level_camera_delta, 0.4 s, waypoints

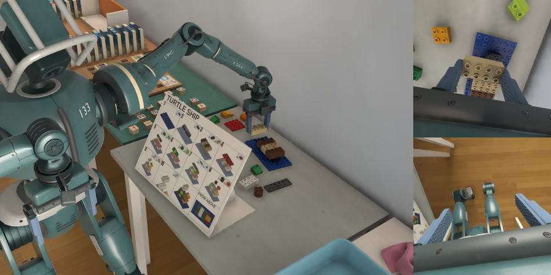R -279 683 679, 0 100 0, -72 0 -69, 110. L 199 943 1432, 0 100 -1, 91 0 41, 62. Base. Camera 1795, 1 57 82, 100 -1 0

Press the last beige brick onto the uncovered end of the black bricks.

R500500500 L522517506501500499487 B500500500
